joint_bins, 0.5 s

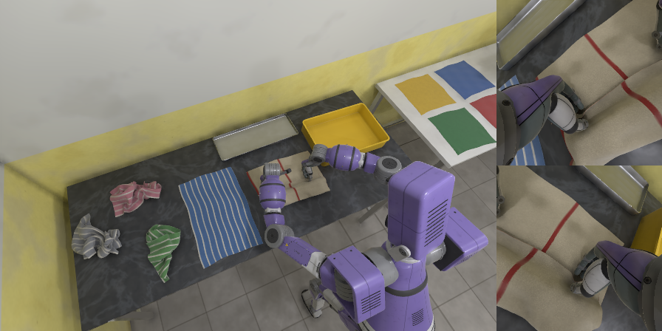R joints 104 10 -93 57 -103 75 -129, 573 -13 22, -50 1 -87, 86 -3 -50, 19, tips 15 29 125, 21 63 125, 4 63 125, -13 64 121. L joints 79 25 -41 66 44 -93 21, 577 200 22, -49 1 -87, -87 2 49, 23, tips 15 -26 124, 20 -64 125, 4 -64 125, -13 -63 122. Torso joints 429. Base. Camera 98 532 1308, 45 -19 -87, -38 -92 0

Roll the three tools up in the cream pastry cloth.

128 128 128 128 128 128 128 50 128 128 128 128 128 128 128 128 128 128 128 128 128 128 128 128 128 128 128 0 129 117 125 128 131 127 128 130 127 128 130 128 128 128 128 128
